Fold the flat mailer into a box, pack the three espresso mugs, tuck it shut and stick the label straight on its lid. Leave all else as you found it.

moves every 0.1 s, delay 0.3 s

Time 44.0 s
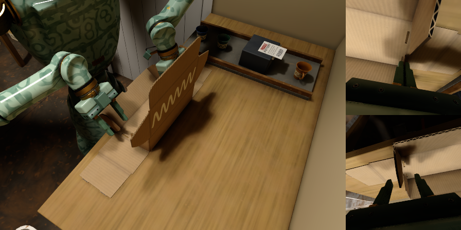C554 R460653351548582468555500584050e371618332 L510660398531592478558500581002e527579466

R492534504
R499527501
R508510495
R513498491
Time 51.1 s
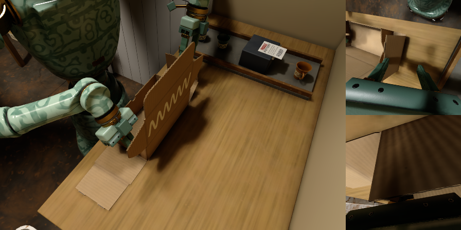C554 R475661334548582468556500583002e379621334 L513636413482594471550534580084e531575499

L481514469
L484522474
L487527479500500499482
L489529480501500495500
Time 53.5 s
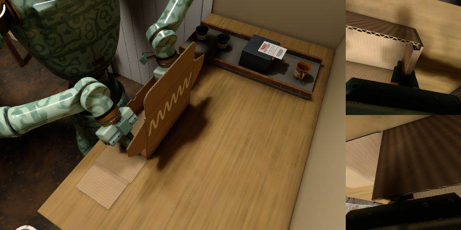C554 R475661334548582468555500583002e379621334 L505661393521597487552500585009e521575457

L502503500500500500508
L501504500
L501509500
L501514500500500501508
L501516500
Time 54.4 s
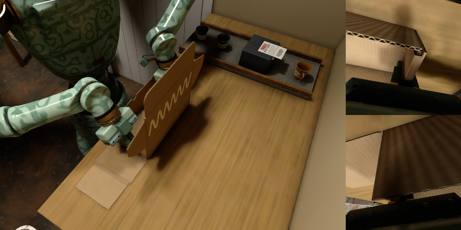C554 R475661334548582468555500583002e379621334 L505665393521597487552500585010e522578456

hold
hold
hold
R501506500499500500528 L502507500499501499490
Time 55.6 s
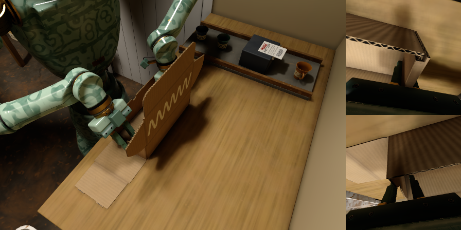C554 R469652339547582469555500583030e375616331 L505666393519597488553500585009e522578456

R488491466511498510493 L538501508
R490499460511498510500 L525500505
R492504460511497509493
R495509460510498509500 L502502501
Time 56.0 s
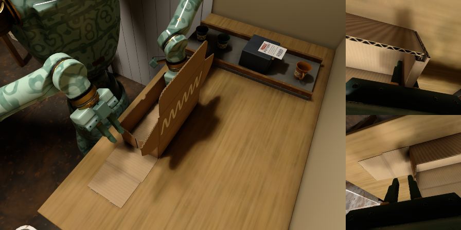C554 R462642333538590480553497585016e371608329 L517666395520597488551500586009e525580463

R498512460510498510491 L501503501498499500500
R500514461510498510500 L501504501497499501500
R501516462509498510500 L501503501496500501500
R500522467509498510500 L501503501496500501500
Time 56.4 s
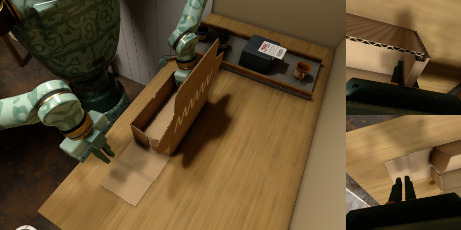C554 R459644316527596496551490585000e376606329 L521666395520597488551500586009e526580464

R501528473509498509500
R501535486505499506500 L501503501497500500500
R502536498502500503500
R505522509501500500500
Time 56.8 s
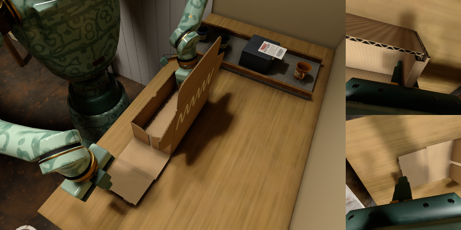C554 R459652301513599512549484585000e392606331 L521666395517597484550505586009e527581467

R510502516502500498500
R511482517505500497500
R511468518507500496500 L500503500
R515460523509500495500 L499503499500500498500
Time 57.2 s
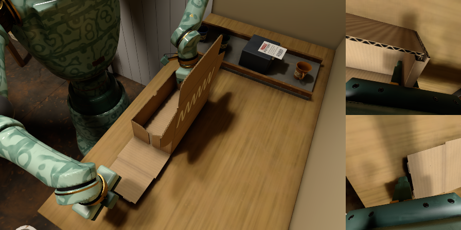C554 R461663302510598517549481585000e395610333 L521666395517597483550506586009e527581468

R516460526508500495520 L499504498501500498500
R514465524506499496500 L499505498501500498500
R513470522503499498539 L499506498500500498500
R513475521501500500500 L500506499
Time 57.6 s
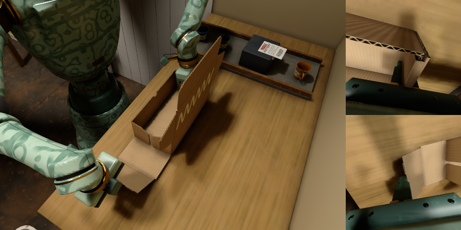C554 R466650309515595526548470582000e395605332 L521666396519597487550502587009e526580465

R513480521500500500525 L500506499499500498500
R513485521
R513490522501500500520
R515495525
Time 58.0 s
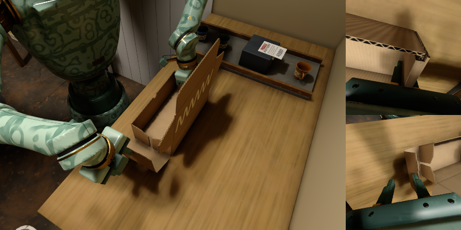C554 R471638318517594529547467582059e397600332 L521666396520597489550500587009e526580464

R518501528500500500511
R519508531
R518515531
R516522526
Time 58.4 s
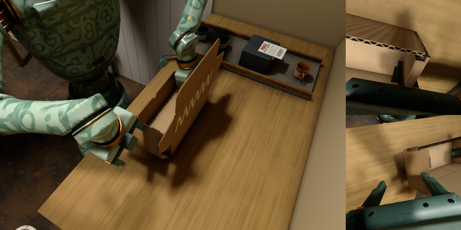C554 R477634328517594529547466581100e400600333 L521666396520597489550500586009e526580464

R513527520499500500481
R513528518495500499500
R514528517491500499478
R513528511487500499500
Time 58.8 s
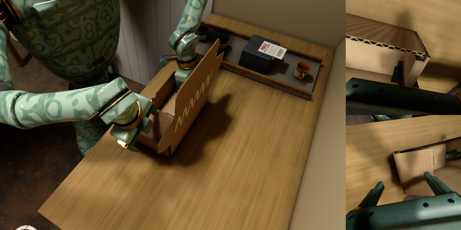C554 R484641340517594529547466581100e404605335 L521666396520597489551500586009e526580464

R510528503484501499482
R505526496482502499500
R504526496483501499490
R502522492486501499490
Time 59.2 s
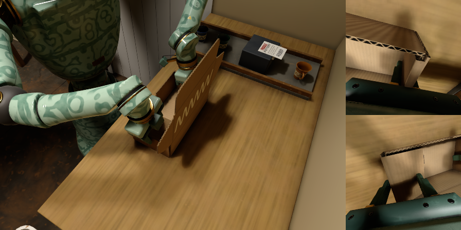C554 R489653345518597514548479585053e407609338 L521666396520597489550500586009e526580464

R500516491490501498480
R498508491495501498500
R498505494498500499490
R497503492499500501490
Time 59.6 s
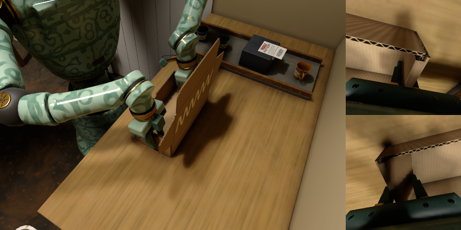C554 R489660342519598489550499586029e406612338 L521666396520597489550499587009e526580464

R496502491498500501490
R497502492498500501490
R498503494498500501490
R499503495498500501491
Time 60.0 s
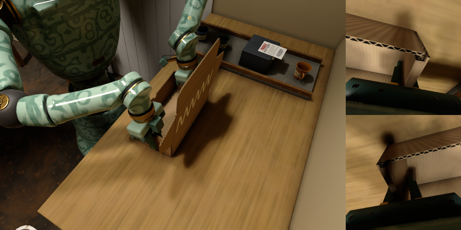C554 R489660341522597490550498586021e405613337 L521666396520597489550500587009e526580464

R499503496498500501493
R500503498498500501495
R500503498499500501495
R500503498500500501495
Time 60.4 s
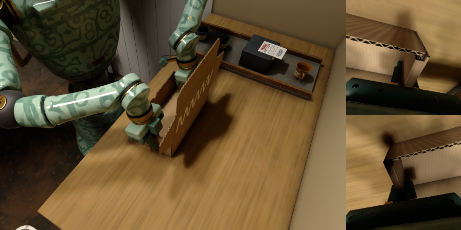C554 R488660339522597488551499586009e404613337 L521666396520597489550500587009e526580464

R500503499500500501508
hold
R501503500
R501508500
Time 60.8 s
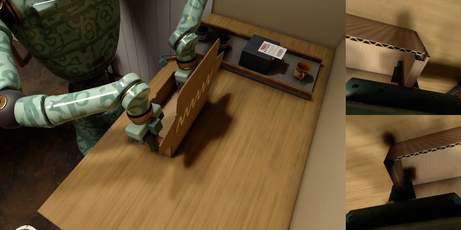C554 R488660339521597488551500586009e405612337 L521666396520597489550500587009e526580464

R501514500
R500517500500500500508
R500517500
R500513501
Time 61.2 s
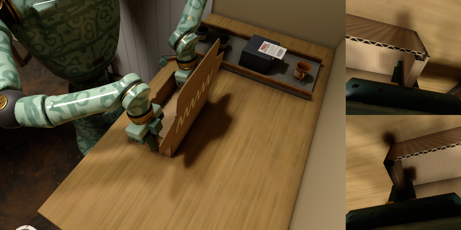C554 R488661339521597488551500586010e405613338 L521666396520597489550499587009e526580464

R500512501
R500512500
hold
R501511500
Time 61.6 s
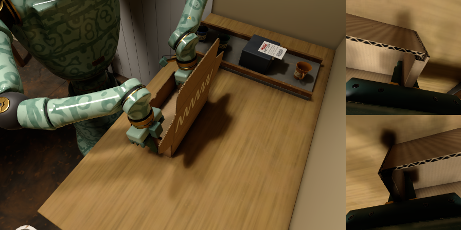C554 R488665339521597488551500586010e405615338 L521666396520597489550500587009e526580464

hold
R501511500499499500524 L500506499498500498525
hold
hold
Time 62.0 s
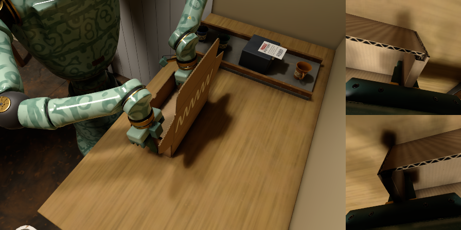C554 R488665339521597488551500586009e405615338 L521666396520597489550500587009e526580464

hold
R501508500 L501503500
R501494500 L501486500
R501478500499501499500 L501466500e497475505
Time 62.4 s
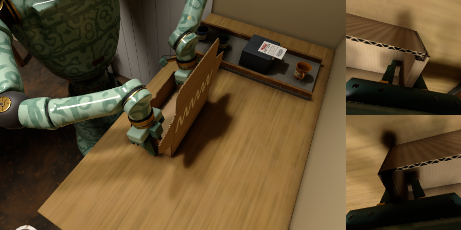C554 R488665339520597488550500587033e405615338 L521666395520597488550501587034e526581464

R501464499 L501450500
R499458500 L499447502500500499500
R499459500 L499448502
R500460500 L500453500
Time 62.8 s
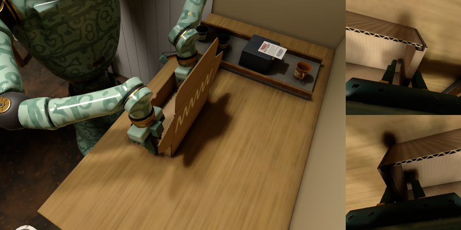C554 R489660339521597488550500586033e405611337 L522657395521597488550500587034e525572466

R500461500 L500470500
R500463500
R500477500
hold
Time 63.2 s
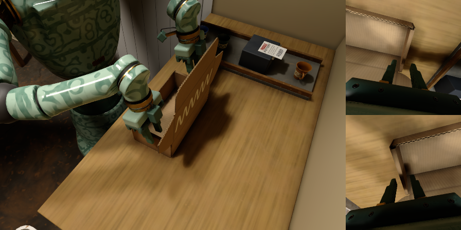C554 R488643339521597487550500586033e406601336 L521637395521597487550500587034e523562470

L500500500
hold
hold
R500500501
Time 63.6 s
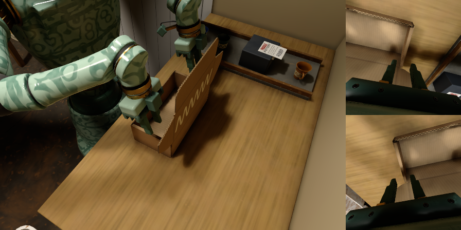C554 R488635339521597487550500586033e407597335 L521636395521597488550500587034e523562470

L499500501
hold
R499499501
hold
hold
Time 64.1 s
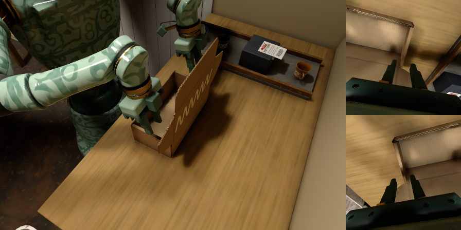C554 R489635339521597487550500586033e407597336 L521635396521597488550500587034e523562470

hold
R500500500
L499500501 B500501499
R500500500500499500500 B500502498
L499500501 B500504496
R501500500500499500500 L499499501500499500500 B500505495
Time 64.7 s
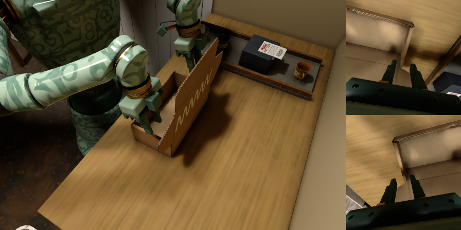C554 R488635339521597487550500586033e407597336 L521635396521597488550500587034e523562470

R501500500500499500500 L498499501 B500506494
R502499500500498500500 L498500502500498500500 B500507493
L498500502500498500500 B500508491
R502500500500498500500 L498499502500498500500 B500509490
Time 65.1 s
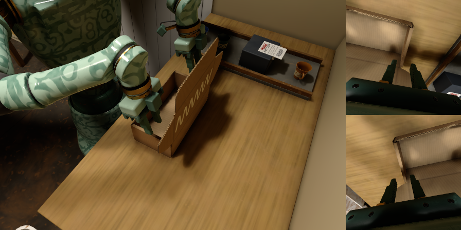C554 R489635339521597488550500586033e407597337 L521635396521597488550500586034e524562470

R502500500500498500500 L497499502500498500500 B500510490
R502500500500498500500 L497500502500498500500 B500512489
R502499500500498500500 L497500502500498500500 B500513487
R503499500500497500500 L497500502500497500500 B500513486
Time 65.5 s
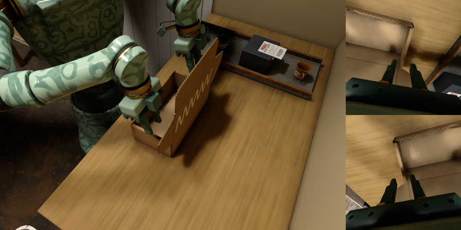C554 R488635339521597488550500587033e406597340 L521635396521597488550500587034e527561469

R503500499500497500500 L497499502500497500500 B501514486
R502500498500497500500 L497499503500497500500 B501515485
R503500499500497500500 L497500503500497500500 B500516484
R503499500500497500500 L497500503500497500500 B500516484
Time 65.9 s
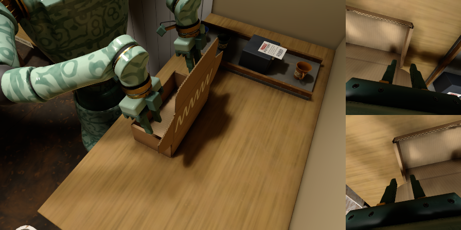C554 R488635339521597488550500586033e406598344 L521635395521597488550500587034e530560468

R502499499500496500500 L496499503500497500500 B500516484
R503499498500496500500 L496500503500496500500 B500516483
R504500499500497500500 L496500503500496500500 B500517482
R504499500500497500500 L496499503500496500500 B501518482
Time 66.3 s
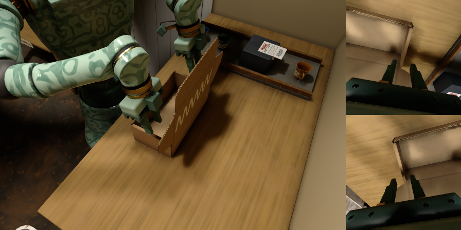C554 R488635340521597488550500587033e406598349 L521635396521597488550500586034e534559466

R504499500500496500500 L497499503500497500500 B501518482
R504500499499496500500 L497500503500497500500 B500518482
R503500498499496500500 L496500503500496500500 B500517482
R502499499500497499500 L495499503500496500500 B500517482
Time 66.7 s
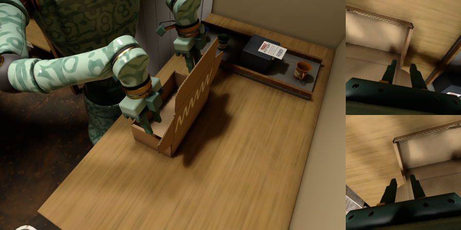C554 R489635340521597488550500587033e407598354 L521635396521597488550500587034e538558464

R503499499500497499500 L496499503500497500500 B501518482
R503500499500496500500 L497500503500497500500 B501518483
R504499499500496500500 L497500503500496500500 B500517483
R503499499500497500500 L496499503500496500500 B500516483
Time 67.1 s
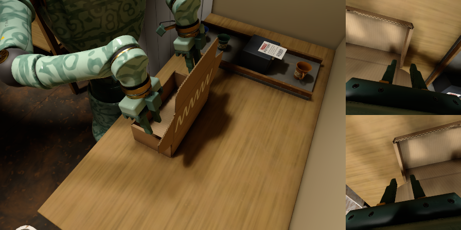C554 R488635339521597488550500586033e407599360 L521635396521597488550500586034e542557461

R502499499500497500500 L495499503500497500500 B500516483
R503499499500497500500 L497499502500497500500 B501515484
R504500499500497500500 L498500502500497500500 B500515486
R503500499500497500500 L497499502500497500500 B500514487
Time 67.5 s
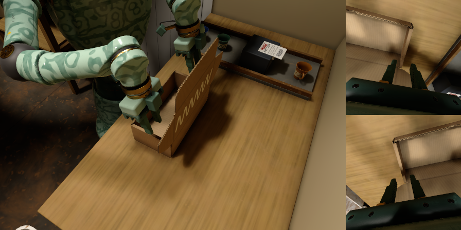C554 R488635339521597488550500587033e409599365 L521635396521597488550500587034e545556459

R502500500500497500500 L497500503 B500513487
R502499500499498500500 L497499503500498500500 B500512487
R502500499499498500500 L497500502500498500500 B500511488
R502499499500498500500 L498499502500498500500 B500510489
